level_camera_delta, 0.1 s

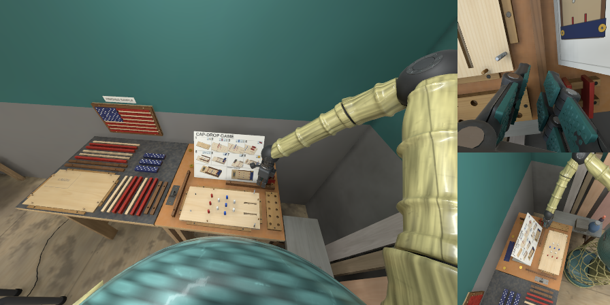R 192 746 486, -1 100 0, 52 1 85, 22. Base. Camera 1684, 0 72 69, 100 0 0

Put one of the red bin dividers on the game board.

R539505531501469499500 B500500500
